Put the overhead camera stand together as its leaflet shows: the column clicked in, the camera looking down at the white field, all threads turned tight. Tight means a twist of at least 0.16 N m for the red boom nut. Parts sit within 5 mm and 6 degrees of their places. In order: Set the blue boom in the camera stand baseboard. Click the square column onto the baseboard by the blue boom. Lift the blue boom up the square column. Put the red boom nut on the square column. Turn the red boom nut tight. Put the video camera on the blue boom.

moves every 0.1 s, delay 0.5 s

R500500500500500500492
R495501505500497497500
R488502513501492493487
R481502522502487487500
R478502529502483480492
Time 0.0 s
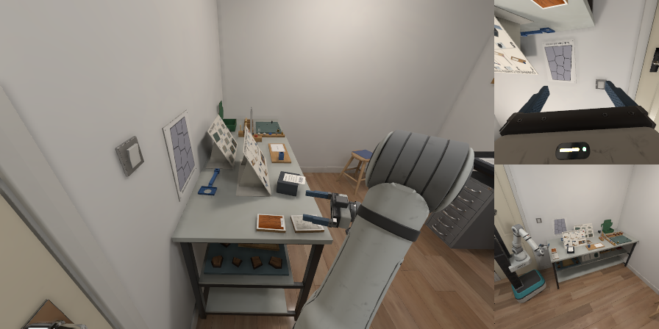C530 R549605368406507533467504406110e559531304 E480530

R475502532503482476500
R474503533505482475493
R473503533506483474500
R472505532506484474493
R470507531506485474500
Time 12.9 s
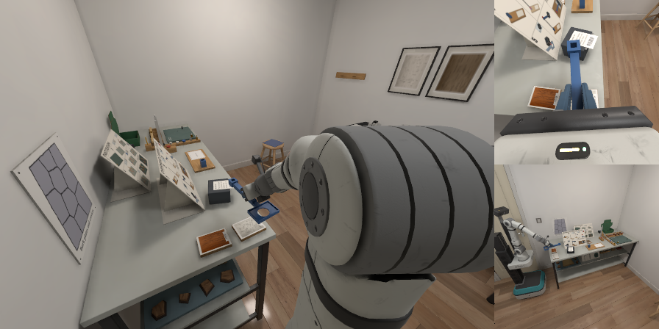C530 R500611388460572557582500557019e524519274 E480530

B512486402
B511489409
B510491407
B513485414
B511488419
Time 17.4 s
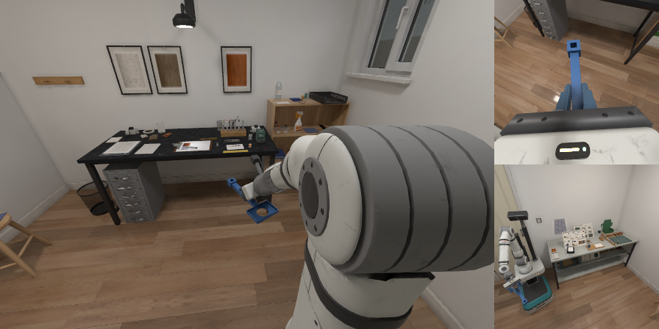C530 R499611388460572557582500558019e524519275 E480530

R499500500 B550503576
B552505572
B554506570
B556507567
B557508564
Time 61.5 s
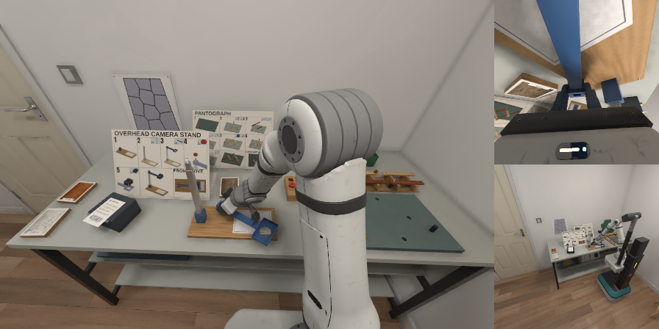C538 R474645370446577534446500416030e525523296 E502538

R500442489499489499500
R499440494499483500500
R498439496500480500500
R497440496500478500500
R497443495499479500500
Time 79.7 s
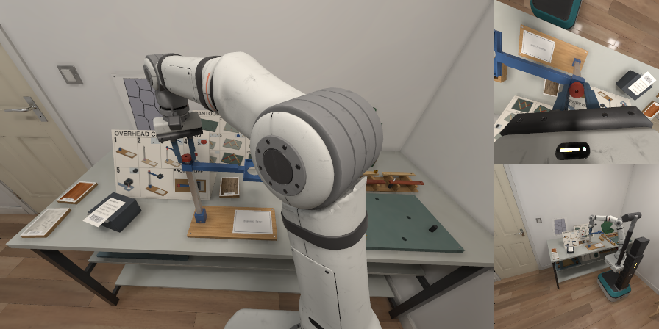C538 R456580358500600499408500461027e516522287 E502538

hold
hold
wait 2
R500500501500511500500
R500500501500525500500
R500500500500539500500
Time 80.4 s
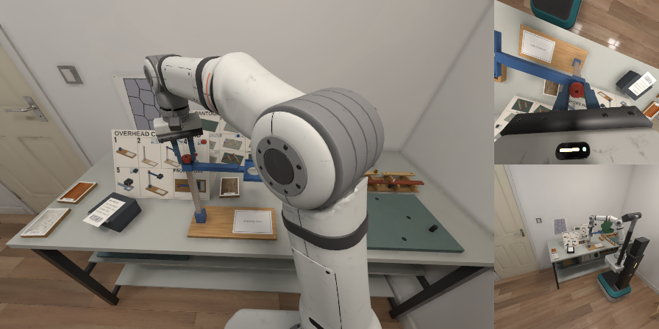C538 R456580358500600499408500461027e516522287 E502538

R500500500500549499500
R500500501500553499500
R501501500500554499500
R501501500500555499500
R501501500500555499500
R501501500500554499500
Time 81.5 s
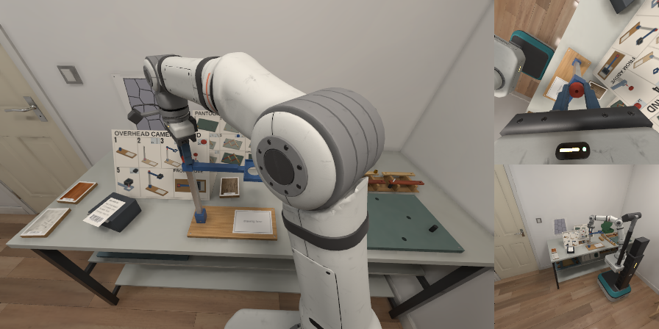C538 R455580358500600500451500587027e516522287 E502538

R502501498499555499500
R502501498499555499500
R501501498499554500500
R501501498499554500500
R501501498499555500500
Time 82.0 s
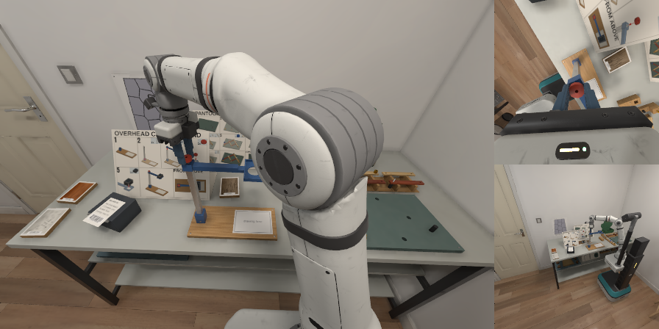C538 R455580359500600500549500587027e516522287 E502538

R501501498499555500500
R500501498499554500500
R500501498499554500500
R500501498499555500500
R499501498499555500500
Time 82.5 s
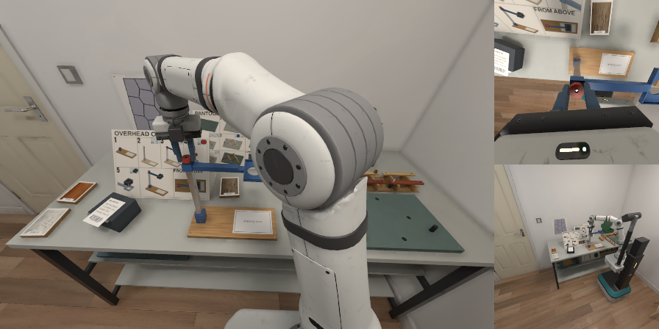C538 R456580359500600500600500492027e516522287 E502538

R499501498499554500500
R499501498499554500500
R499501499499554500500
R499501499499553500500
R499501499500543500500
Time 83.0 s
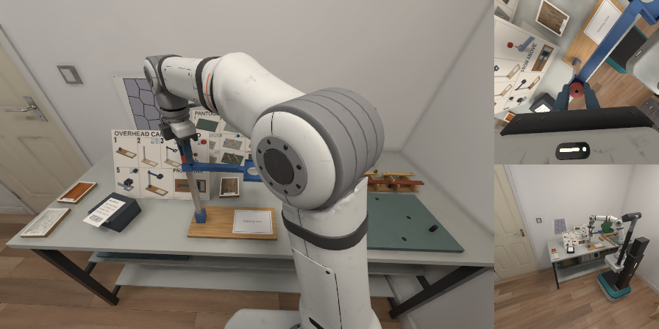C538 R456580359500600500553500415027e516522287 E502538

R499501499500531500500
R499501500499517500500
hold
hold
R499501500500488500511
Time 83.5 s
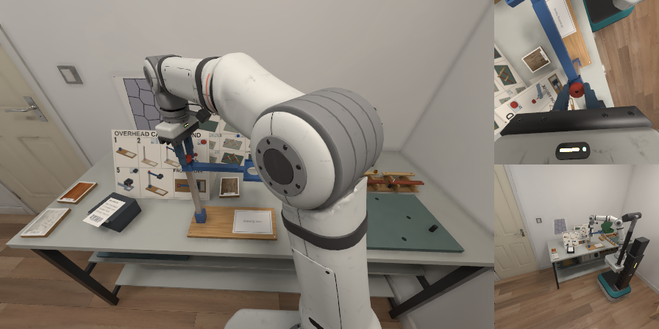C538 R456580358501600500458500409027e516522287 E502538

R499501500500475500500
R499500500500460500500
R499500500500449500500
R500499500500445501500
R501500500499445501500
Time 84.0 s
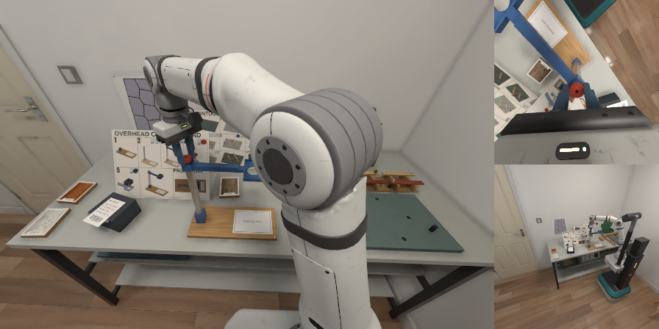C538 R456580358501600500445500417027e516522287 E502538

R501500500500445500500
R500500500500445500500
R500499499500445500500
R500500500500445500500
R500500500500445500500
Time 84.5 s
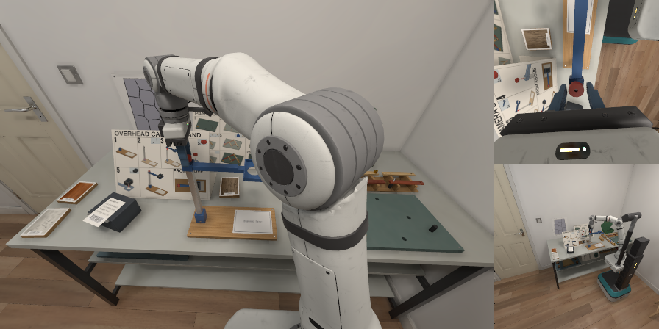C538 R456580358500600500522500402038e516522287 E502538

R500500500500445500500
R500500500500445500500
R500500500500445500500
R500500500500445500500
R500500500500445500500
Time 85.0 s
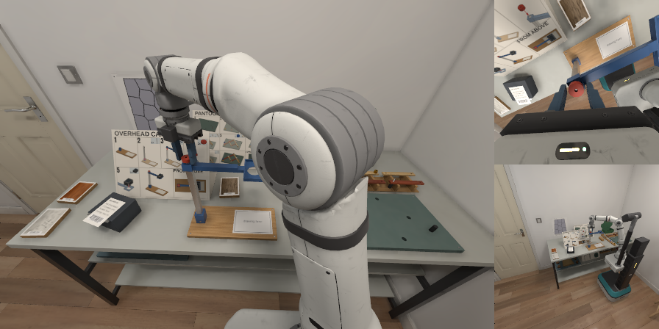C538 R456580358500600499598500479038e516522287 E502538

R500499500500445500500
R500499500500444500500
R500500500500444500500
R500500500500445500500
R500500500500445500500
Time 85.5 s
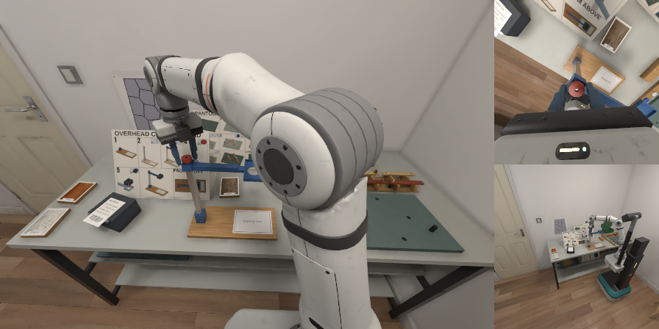C538 R456580358500600499568500574038e516522287 E502538

R500500500500445500500
R500500500500445500500
R500500500500445500500
R500500499500445500500
R500500499500445501500
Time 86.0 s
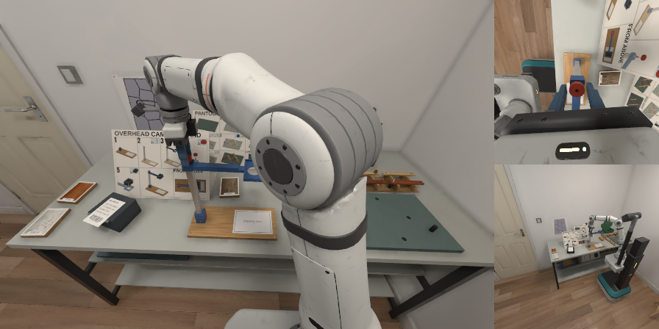C538 R456580358500600499470501595038e516522287 E502538

R500499500500445501500
R501499500500447500500
R500500500500456500500
R500500500500470500462
R500500500500495500500
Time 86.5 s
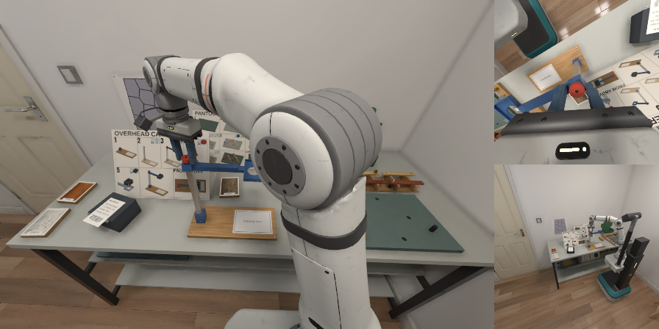C538 R456580358500600499403501522038e516522287 E502538

R500500500500519500500
R500500500500538500500
R500500500500549500500
R500500500500554500500
R500500500500555500500
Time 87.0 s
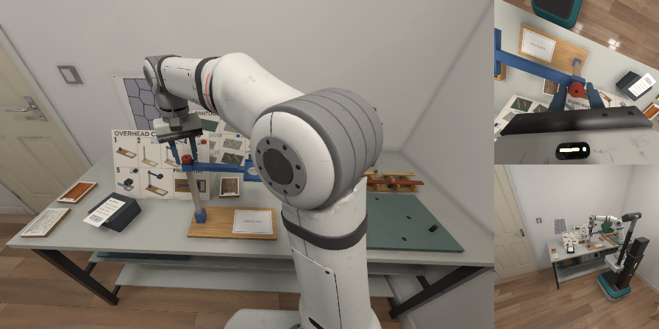C538 R456580358501600499408500461033e516522287 E502538

R501500500500555500500
R501500500500555499500
R501500500500556499500
R501500500500556500500
R501500500500555499500
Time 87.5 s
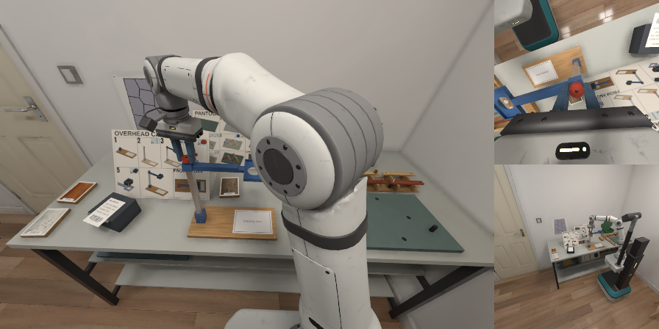C538 R456580358500600499411500546027e516522287 E502538

R501500499500555499500
R501500499500555500500
R501500499499555500500
R501500499499555499500
R501500499499555499500
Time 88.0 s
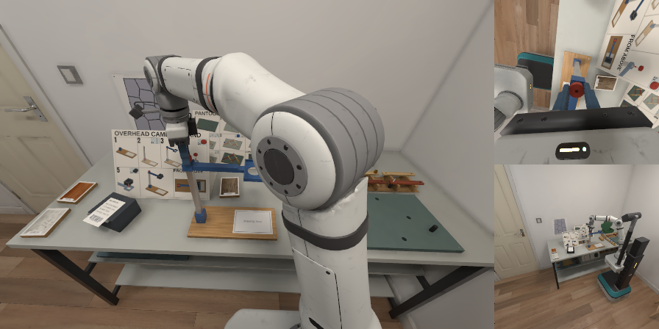C538 R455580358500600500495500600027e516522287 E502538

R501500498499555500500
R501500498499555500500
R501500498499555499500
R500500498499556500500
R500500498499556500500
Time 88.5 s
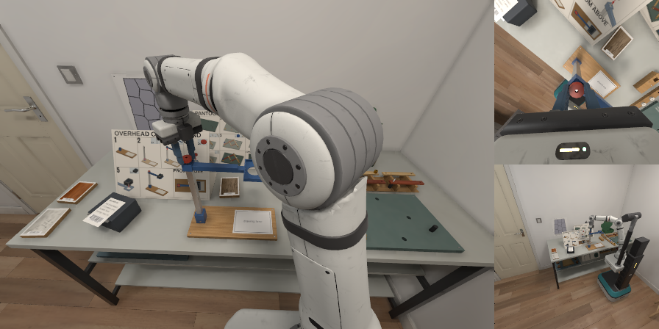C538 R456580359500600500584500555027e516522287 E502538

R500500498499555500500
R500500498499555500500
R500500498499555500500
R500500499499555500500
R499500499499555500500
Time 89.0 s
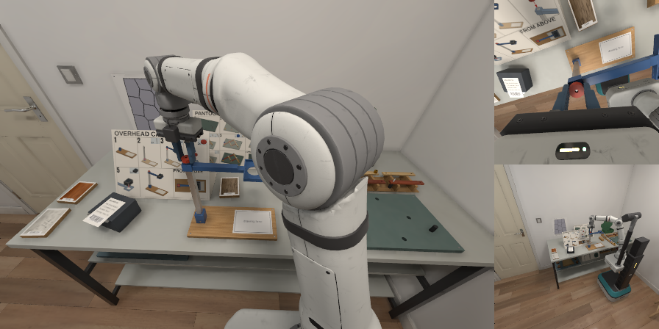C538 R456580359500600500589500455027e516522287 E502538

R499500499500555500500
R499500499500553500500
R500500499499544500500
R500500499499531500500
R500500499500517500500
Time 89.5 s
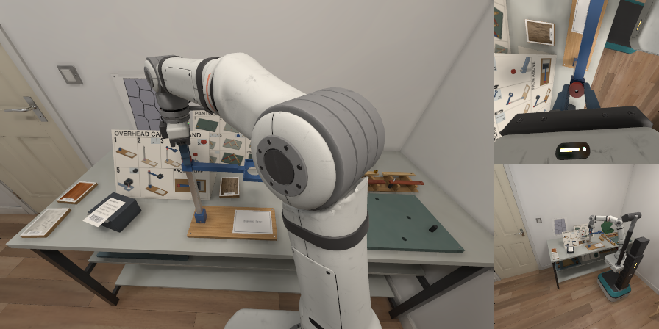C538 R456581358500600500506500400027e516522287 E502538

hold
hold
hold
R499500500499488500511
R499500500499475500500
